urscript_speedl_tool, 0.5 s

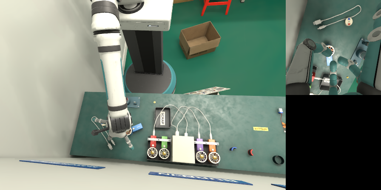R -215 727 133, -30 95 7, 56 11 82, 22, tips 0 -19 132, 113 -37 129, 11 15 133, -11 15 133, -111 -36 131. Base. Camera 1681, -12 92 38, 99 13 0

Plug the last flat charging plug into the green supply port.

speedl(in_tool([0.031, -0.099, 0.077, -0.14, -0.30, 0.08]), a=5)
rq_move(219)
set_thumb([0.000, 0.000, 0.000])
set_index([0.000, 0.000, 0.000])
set_middle([0.000, 0.000, 0.000])
set_ring([0.000, 0.000, 0.000])
set_little([0.000, 0.000, 0.000])
set_base([0.000, 0.000, 0.000])
